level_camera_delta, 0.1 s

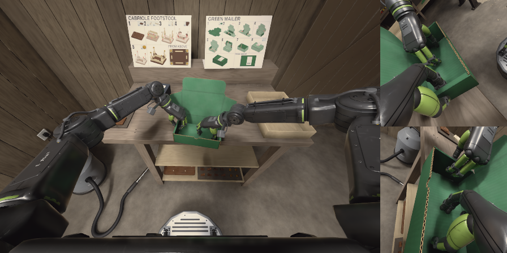R 85 532 404, 0 100 2, -85 -1 53, 56, tips 15 11 124, 24 82 125, 6 82 125, -10 40 66, -21 39 60. L -67 504 442, -9 100 2, -98 -9 16, 4, tips 15 -40 121, 21 -58 124, 6 -59 122, -10 -43 56, -22 -41 51. Base. Head 0 49. Camera 1409, 0 75 66, 100 0 0

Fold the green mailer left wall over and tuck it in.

R502510500500500500496t500504501i499501500m500500500r500500500l500500499 L500501501498500487496t505469483i498518492m499513493r500500500l500500500 B500500500 E500499
